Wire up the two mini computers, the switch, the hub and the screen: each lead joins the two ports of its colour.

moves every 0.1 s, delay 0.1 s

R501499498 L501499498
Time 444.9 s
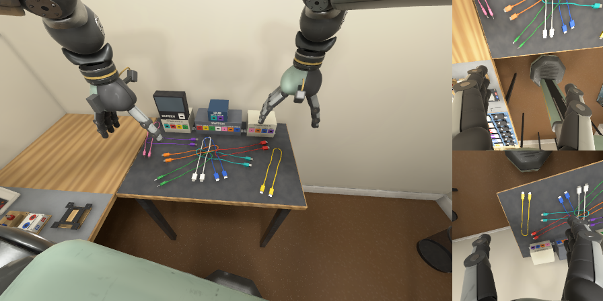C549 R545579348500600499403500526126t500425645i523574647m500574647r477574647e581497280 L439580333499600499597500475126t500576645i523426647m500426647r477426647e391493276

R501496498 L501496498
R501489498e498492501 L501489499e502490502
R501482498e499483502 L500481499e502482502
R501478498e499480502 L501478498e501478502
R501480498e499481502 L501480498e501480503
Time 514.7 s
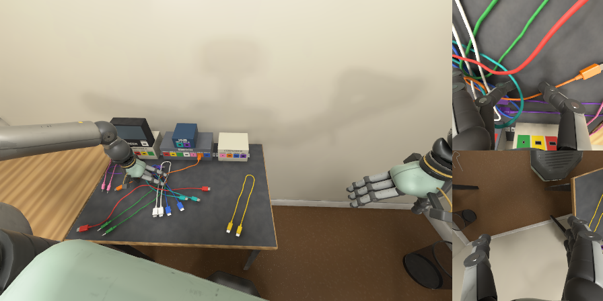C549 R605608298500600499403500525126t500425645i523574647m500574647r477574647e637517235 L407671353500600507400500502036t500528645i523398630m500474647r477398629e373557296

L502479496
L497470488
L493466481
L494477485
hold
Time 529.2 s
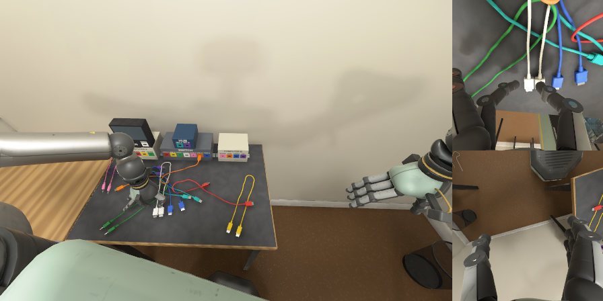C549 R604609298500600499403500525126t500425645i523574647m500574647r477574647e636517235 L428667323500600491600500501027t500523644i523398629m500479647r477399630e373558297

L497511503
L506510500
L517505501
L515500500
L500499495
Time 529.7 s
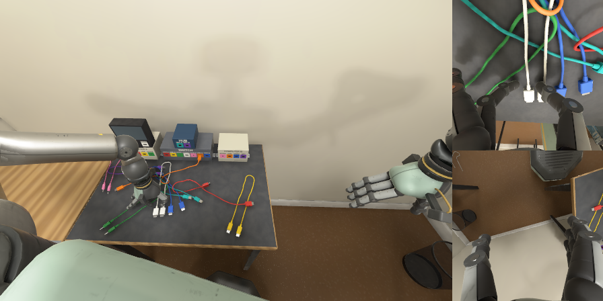C549 R605609298500600499403500525126t500425645i523574647m500574647r477574647e637517235 L430672326500600492600500498027t500523644i523398629m500479647r477399630e377559301

L491499490t500501501
L492499485
L496500487
L497502493
L498501498
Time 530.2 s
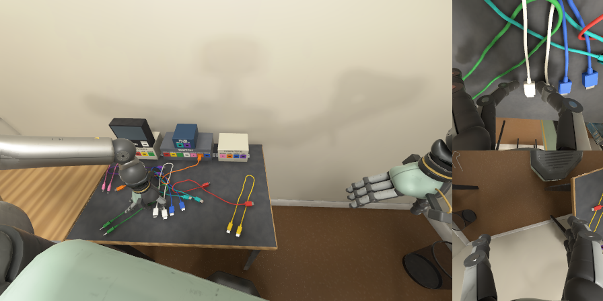C549 R605609298500600499403500525126t500425645i523574647m500574647r477574647e637517235 L428672321500600492600500498028t500524645i523398629m500479647r477399630e374560298

Lt500499500
hold
L500500499t500499499
hold
hold
hold
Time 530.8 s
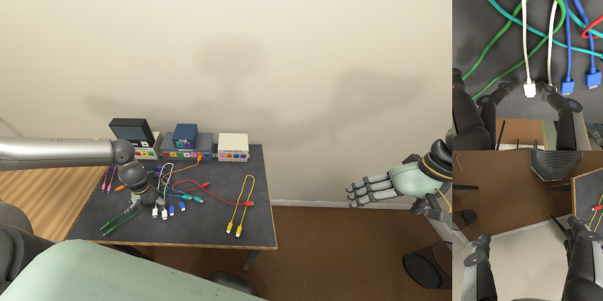C549 R604609298500600499403500525126t500425645i523574647m500574647r477574647e637517235 L427673321500600492600500498027t500523645i523398629m500479646r477399630e373560297

L501499500
L503499501
hold
L501499499
L501499497
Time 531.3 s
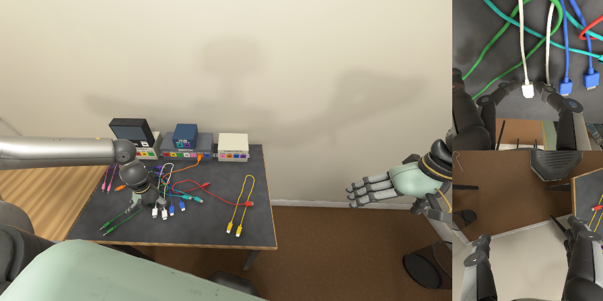C549 R604609298500600499403500525126t500425645i523574647m500574647r477574647e637517235 L428673321500600492600500498026t500523644i523398629m500479646r477399630e374560298

L501500496
hold
hold
hold
Lt500501501
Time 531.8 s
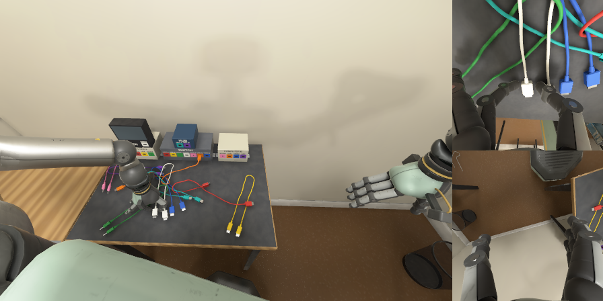C549 R604609298500600499403500525126t500425645i523574647m500574647r477574647e637517235 L428673321500600492600500498026t500523644i523398629m500479646r477399630e374560298

hold
L500501499t500498500m500503500r500499499
L500505500t500496500m500504500
L499506500t500496500
L499506501m500504500
Lt500496500m500504500
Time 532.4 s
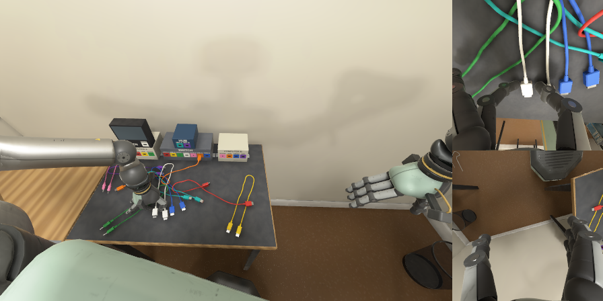C549 R604609298500600499403500525126t500425645i523574647m500574647r477574647e636517236 L428673321500600492600500498024t500521645i523398629m500480646r477399631e374560299

L498506502t500496500
L497505502m500504500
L497503501t500496500
L498495497m500504501
L501483489500499501500t500497499m500504499
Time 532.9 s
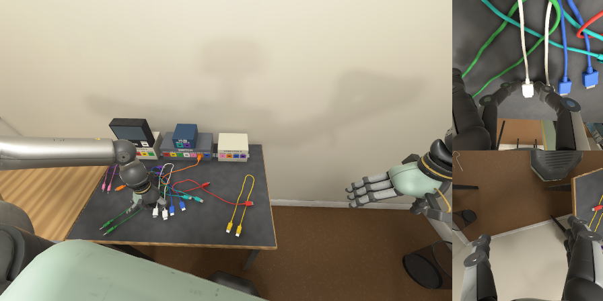C549 R604609299500600499403500525126t500425645i523574647m500574647r477574647e636517236 L429673322501600492600499498019t500519645i523398629m500483646r477400631e374560298

L506479474500496500500t500492497i500505504m500514494r500501501
L509488455500491500500t500486494i500506505m500523489r500504503
L516497448499487501500t500485493i500506505m500523488r500507505e497501497
L525500450499484500500t500484493i500506505m500524489r500507505e507505508
L537497465500483500500i500506505r500507505e516509525
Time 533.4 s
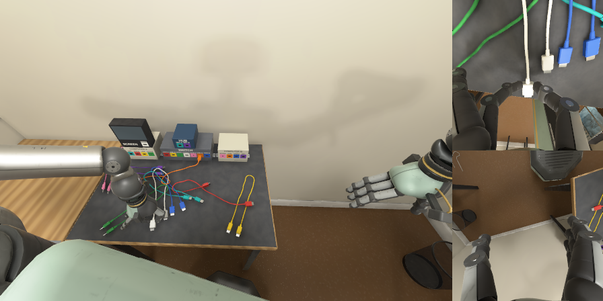C549 R605609298500600499403500525126t500425645i523574647m500574647r477574647e637517235 L433667305501600492599500510015t500517644i523403633m500485646r477404634e371559293

L549491481500481500500i500507505r500507504
L554485498500479500500i500507504r500507504
L554482510499478500500i500507504r500507504e551494551
L549481520499478500500i500507504r500507504e548486542
L544480530500478500500i500507504r500507504
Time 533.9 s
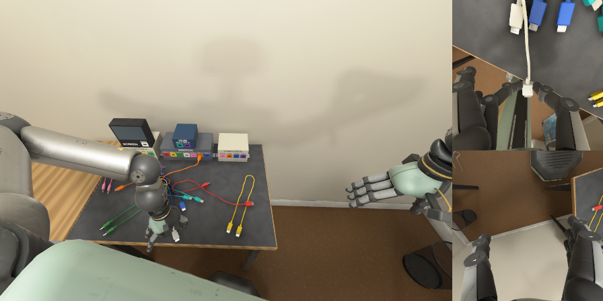C549 R604609298500600499403500525126t500425645i523574647m500574647r477574647e636517235 L458662297504600492589500545014t500517644i523412640m500485646r477414641e389562314

L540480536500477500500i500507503r500506503
L539480539500477499500
L538483541500477499500i500504502
L536488544501478500500e530491515
L531496546501479500500e530494512
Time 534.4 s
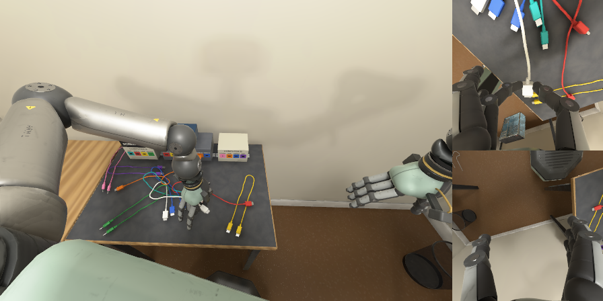C549 R604609298500600499403500525126t500425645i523574647m500574647r477574647e636517235 L481651317507600494562500579014t500517644i523421644m500485646r477422645e408555327

L526504550501480499500
L522510551501481499500
L519514552501482500500
L514520549501484500500
L508529545501486500500
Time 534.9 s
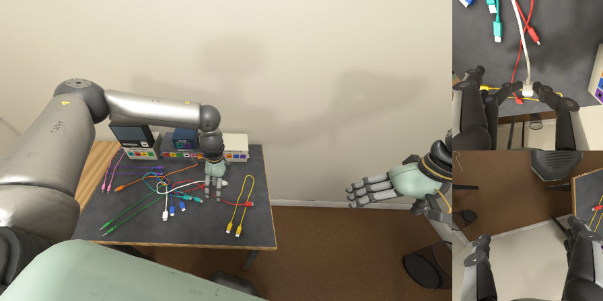C549 R604609298500600499403500525126t500425645i523574647m500574647r477574647e636517235 L496655344508600497528500596014t500517644i523422645m500485646r477422645e423556332

L503535537501489500500
L500534525
L498526514
L498515505
L499505500
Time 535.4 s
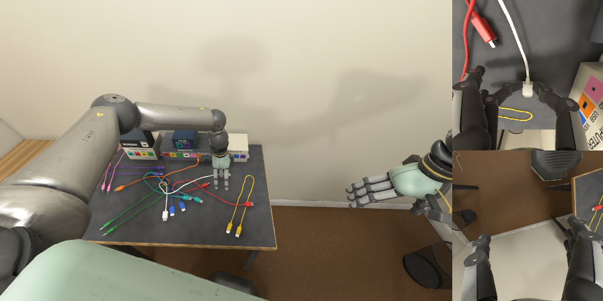C549 R604609298500600499403500525126t500425645i523574647m500574647r477574647e636517234 L499671362508600498512501599014t500517644i523422645m500485646r477422645e433566334

hold
L499500499501500500500
L499500499
hold
L504495495500504500500
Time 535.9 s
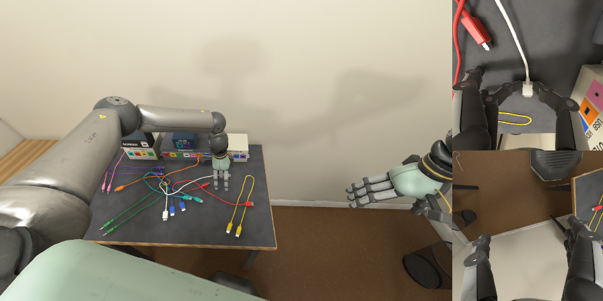C549 R604609298500600499403500525126t500425645i523574647m500574647r477574647e636517234 L499673362508600499512500599014t500517644i523422645m500485646r477422645e433567334

L514489487500510500500
L522490482500514500500
L524500481500516500500
L519506484500513500500
L509507492
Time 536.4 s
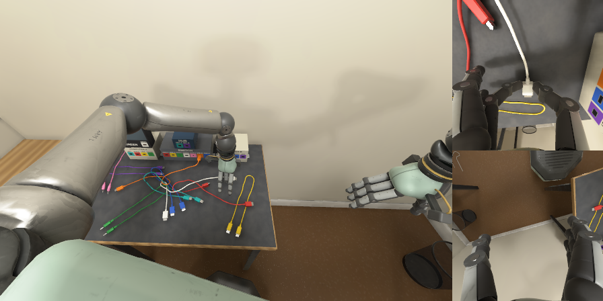C549 R604609298500600499403500525126t500425645i523574647m500574647r477574647e636517235 L507671356508600497531500595014t500517644i523422645m500485646r477422645e439566335

L500504498
L498502499
hold
hold
hold
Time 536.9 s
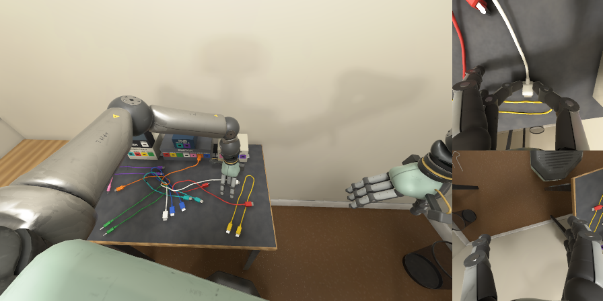C549 R604609298500600499403500525126t500425645i523574647m500574647r477574647e636517234 L510673354508600497536500593014t500517644i523422645m500485646r477422645e441567334

L500498499t500492497m500513495
Lt500501500m500501500
L499498499m500499500
L499498499
L499497500t500501500
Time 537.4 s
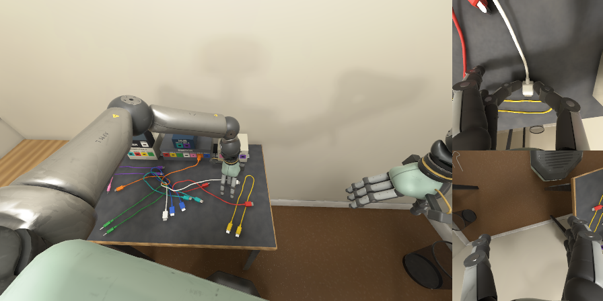C549 R604609298500600499403500525126t500425645i523574647m500574647r477574647e636517234 L510673354508600497536500593018t500519644i523422645m500483646r477422645e441567334

L499495500m500500499
L498485499500502500500t500503500m500498500
L495475496500504500500t500503500m500497500
L481469489500510499500
L465470481499517499500i500489494m500498500r500489494
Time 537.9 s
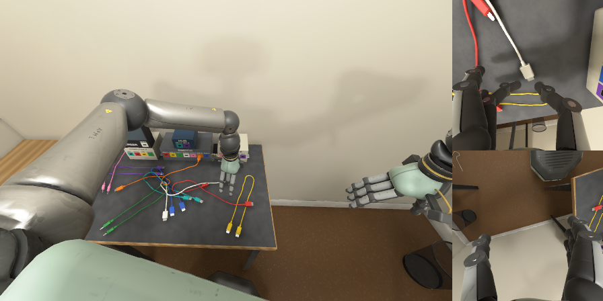C549 R604609298500600499403500525126t500425645i523574647m500574647r477574647e636517234 L508665353508600497540500591023t500521644i523422645m500481646r477422645e439563335

L454479476499522499500i500486492r500484491
L450489473498525499500t500501500i500486492m500499500r500481488
L448495472498527500500i500487491r500487491
L449499472498528500500i500489492r500491493
L448500472498528499500i500491493r500495495
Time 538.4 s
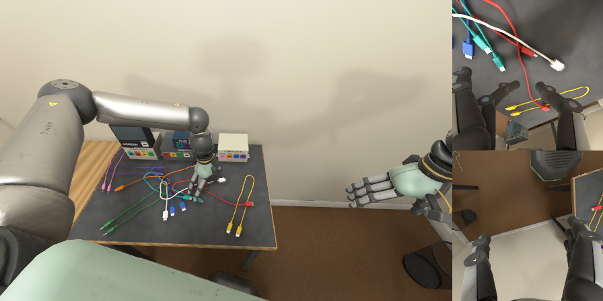C549 R604609298500600499403500525126t500425645i523574647m500574647r477574647e636517235 L483657340507599492577500564026t500523644i523405635m500479646r477402633e415555330

L449500472499528499500i500494495r500497497
L449502472499528500500r500498498e463495478
L449506472498526500500e465498476
L451512474498523500500e467504475
L452517474499520501500e470506475
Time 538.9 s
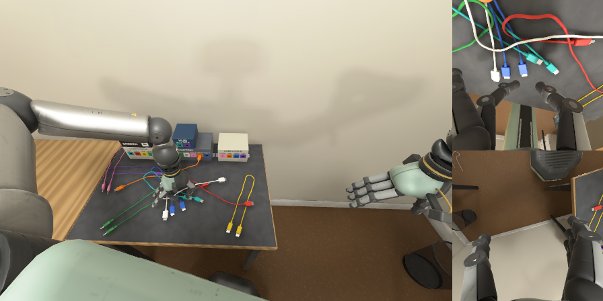C549 R604609298500600499403500525126t500425645i523574647m500574647r477574647e636517235 L455658325503599487598499518026t500523644i523398629m500479646r477398629e392553317

L463520481500513501500
L474521486500507500500
L487512494
L496504497
hold
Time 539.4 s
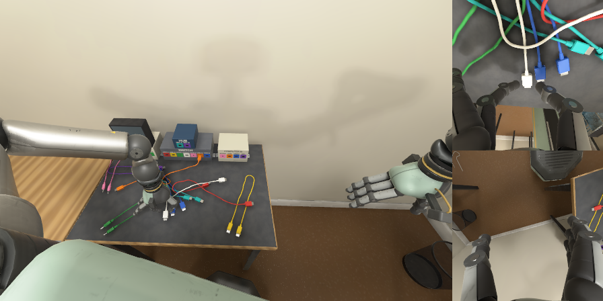C549 R605609298500600499403500525126t500425645i523574647m500574647r477574647e637517235 L440668318501599486600500501026t500523644i523398629m500479646r477398629e381557307

hold
L497498507
L493498515500501500500
L492501518500502500500
L493505516
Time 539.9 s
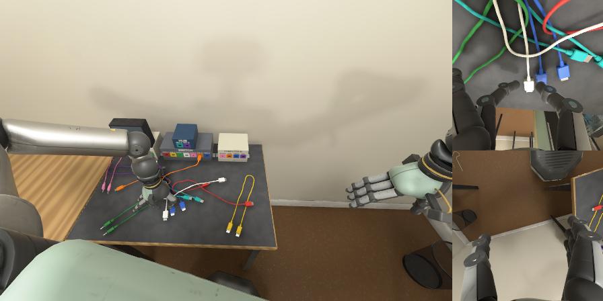C549 R604609298500600499403500525126t500425645i523574647m500574647r477574647e636517235 L438667322500599486600500500026t500523644i523398629m500479646r477398629e381557307

L495509510e504510503
L500511503
L511508500
L518502500
L509499492t500501501
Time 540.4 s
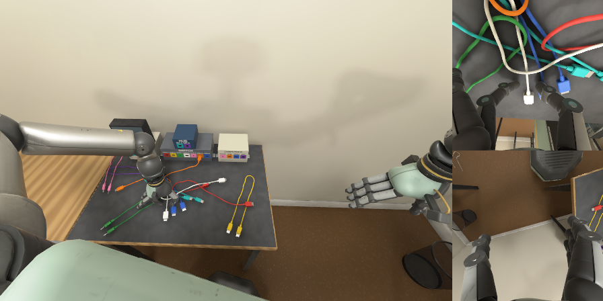C549 R605610298500600499403500525126t500425645i523574647m500574647r477574647e637517235 L440673326500599486600500500025t500522644i523398629m500479646r477398629e384560309

L495500482
L491500480
L494500482
L497501490
L497501496
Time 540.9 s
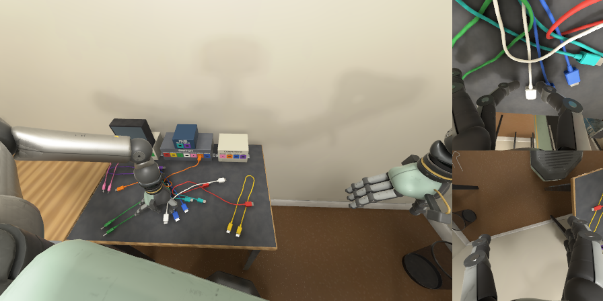C549 R605609298500600499403500525126t500425645i523574647m500574647r477574647e637517235 L439673318500599486600500500027t500523645i523398629m500479646r477398629e381561307

hold
hold
L500500499
hold
hold
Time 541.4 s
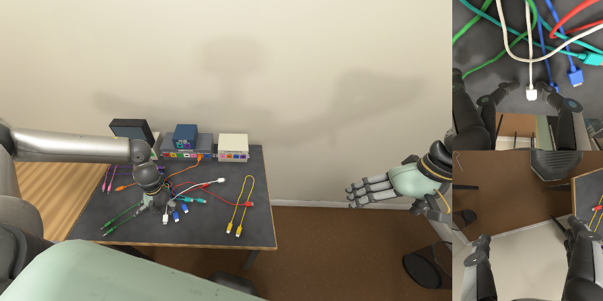C549 R604610298500600499403500525126t500425645i523574647m500574647r477574647e637517235 L438673318500599486600500500027t500524645i523398629m500479646r477398629e380561306

L503498501
L506498502
L505498501
L502499498
L501500494
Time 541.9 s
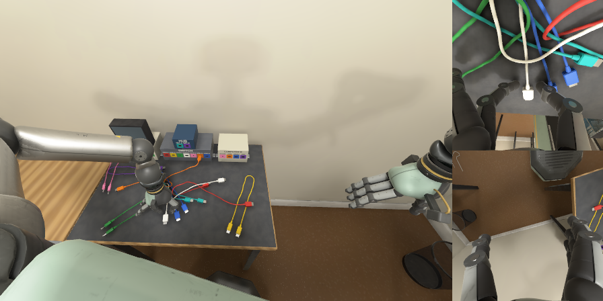C549 R604610298500600499403500525126t500425645i523574647m500574647r477574647e636517235 L440673319500599486600500500027t500523645i523398629m500479646r477398629e382561307

L501500492
L500500494
hold
L500500499
hold
hold
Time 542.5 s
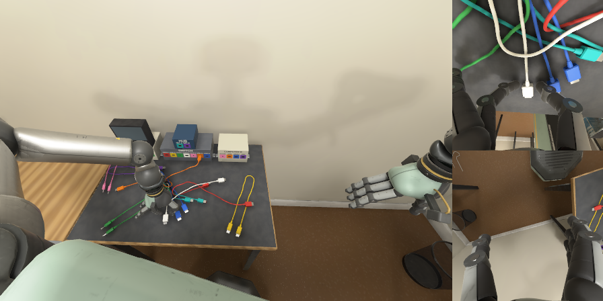C549 R604610298500600499403500525126t500425645i523574647m500574647r477574647e637517235 L440673317500599486600500500027t500523645i523398629m500479646r477398629e381562307

L500502500t500498500m500501501
L500504500t500494500m500504501
L499504501m500504500
Lm500505500
L498505502t500494500m500506500
L497504502t500494500m500505500
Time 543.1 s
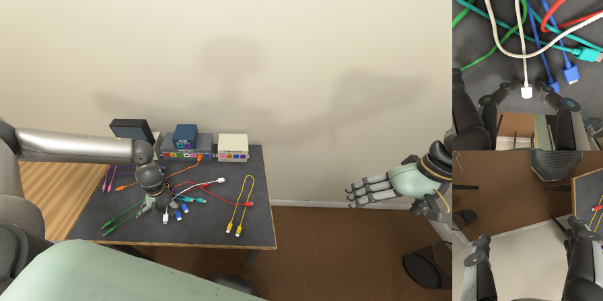C549 R604610298500600499403500525126t500425645i523574647m500574647r477574647e636517236 L441673317501599486600499499021t500520645i523398629m500482647r477398629e381562308

L497502501m500505500
L497498501t500494500m500505500
L498485502500496501500t500494500m500506500
L501470505500490501500t500499500m500506500
L504466513499475500500t500500499m500507499
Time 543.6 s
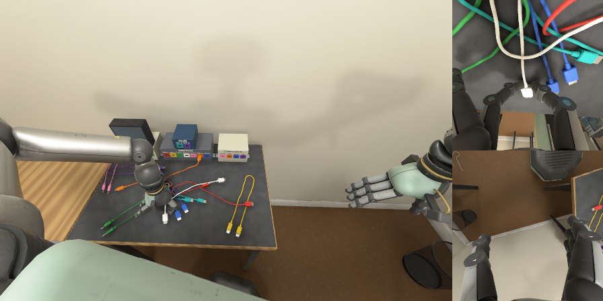C549 R605610298500600499403500525126t500425645i523574647m500574647r477574647e637517235 L440671318501599486600500502010t500514646i523398629m500487647r477398629e381561306

Re499500502 L505470521498460499500m500507499e495488495
L505479525498454499500m500506499
L505486527498454499500m500505500
L505491527498453498500m500505500
L506494526499453498500t500493497i500502502m500509495r500502502
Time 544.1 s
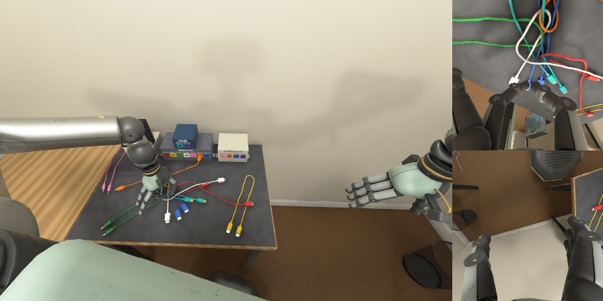C549 R604609298500600499403500525126t500425645i523574647m500574647r477574647e636517235 L443657330511599488576500565000t500514645i523398629m500496647r477398629e378556303

L505496525500452498500t500485494i500506505m500519488r500505504
L505498524500453498500t500480491i500506505m500525483r500506505e499501499
L505499524500453498500t500487495i500506505m500516490r500506505e501500502
L506499523500454498500t500495498i500506505m500506496r500506505e503501504
L506500524501452498500t500500499i500507505m500500499r500507505
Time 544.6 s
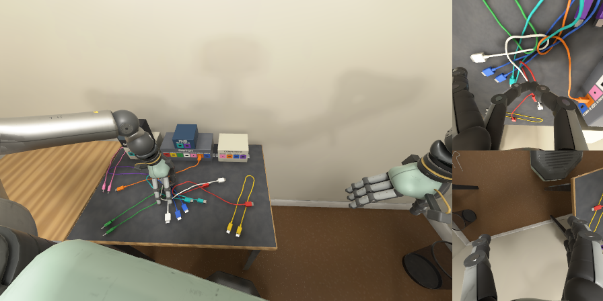C549 R604609298500600499403500525126t500425645i523574647m500574647r477574647e637517235 L446655344520598501497500600000t500511644i523403634m500500645r477403634e377557302

L506501525502452498500i500507505m500500499r500507504
L506503525501454499500i500503502r500505503
L507504527502453499500t500499500r500503502
L507509529502453499500i500499499r500500501e523505524
L507513531502455499500t500502501i500487490m500497501r500486490e530505528
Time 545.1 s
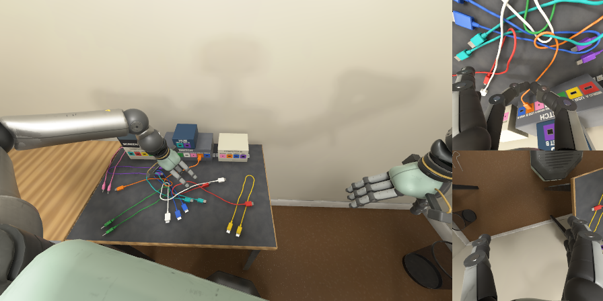C549 R604609298500600499403500525126t500425645i523574647m500574647r477574647e637517235 L450657359513597520420499559000t500512644i523410639m500497645r477411639e382559308

L506517530502467500500t500499501m500497502
L504518525502482500500
L502512519501491500500t500498501m500500501
L500503512t500497500
L499498505t500496500
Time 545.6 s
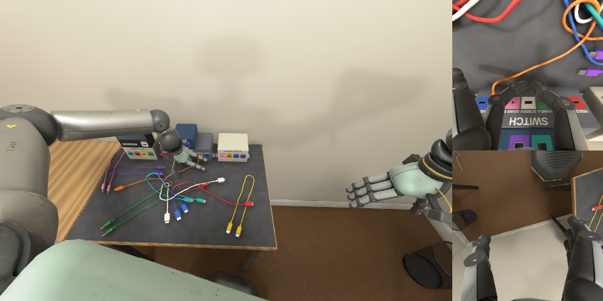C549 R604609298500600499403500525126t500425645i523574647m500574647r477574647e636517234 L452665374502597526401499511000t500512645i523398630m500494647r477398630e394563318

Lt500496500
L500499499m500502499
Lt500493497i500501501m500512494r500501501
Lt500490495i500502502m500517491r500502502
L500498499t500496497m500509495
L500497497t500507499i500500499m500494498r500500499
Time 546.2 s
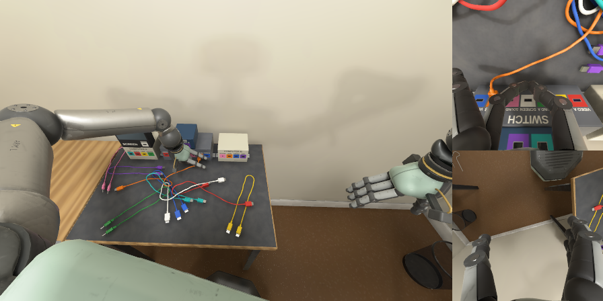C549 R604609298500600499403500525126t500425645i523574647m500574647r477574647e636517234 L452665375502597526401499511000t500508645i523398630m500496647r477399630e395563319

L499495489t500514500i500498498m500484500r500498498
L499494480t500514501m500483501
L499494475i500496496r500496496
L500494476
L500496485t500502500m500499500
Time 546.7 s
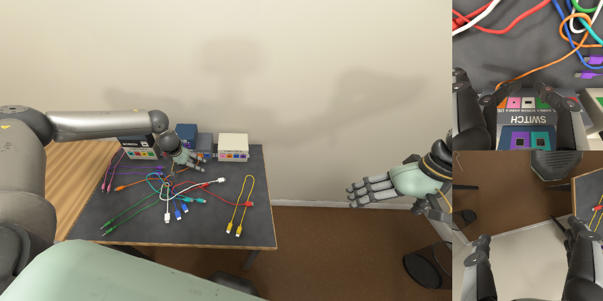C549 R604609298500600499403500525126t500425645i523574647m500574647r477574647e636517234 L452663368502597526401499511023t500521645i523400631m500480647r477400632e391562316

Li500497498r500498498
hold
hold
L497494488500505500500m500499500
L495490477499512500500
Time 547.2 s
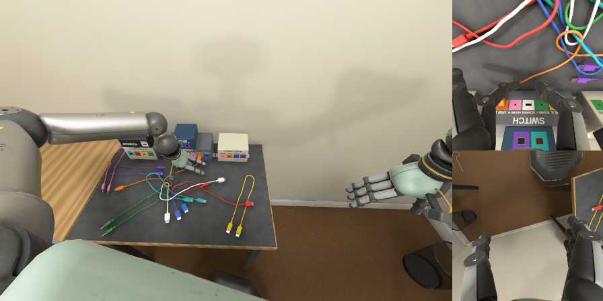C549 R604609298500600499403500525126t500425645i523574647m500574647r477574647e636517235 L452662365502597526401499511026t500523645i523398630m500479647r477401633e390562315

L494492473499526500500r500497498
L494497472498539500500e478493479
L494500474498544501500r500496496
L495500477498546501500
L496500478498546501500
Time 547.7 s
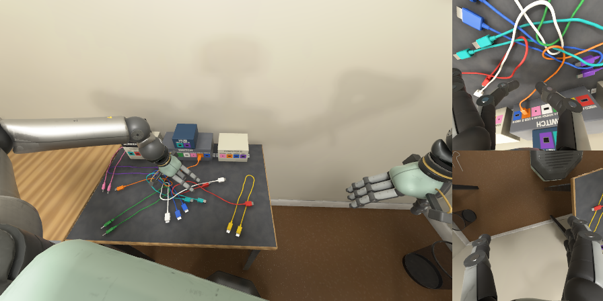C549 R604609298500600499403500525126t500425645i523574647m500574647r477574647e637517235 L449659352513597520421499562027t500523645i523397629m500478647r477399631e380559305

L496499479499545501500
L496499480500544502500
L497499480500545502500
L497500480499545502500e505495507
L497500480500546502500
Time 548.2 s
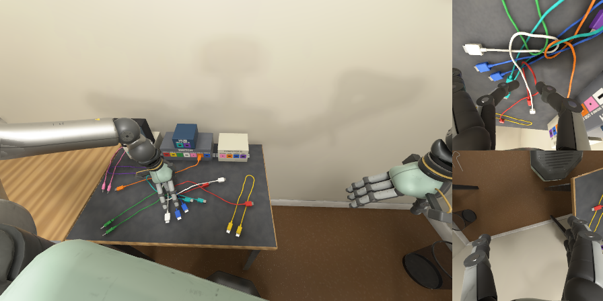C549 R604609298500600499403500525126t500425645i523574647m500574647r477574647e637517235 L447659340520598502495499600027t500523645i523397629m500478647r477397629e376559301

L497500480501545502500
L497502479501545502500
L497503478501545502500
L497504476501546502500e509497511
L496507475501546502500
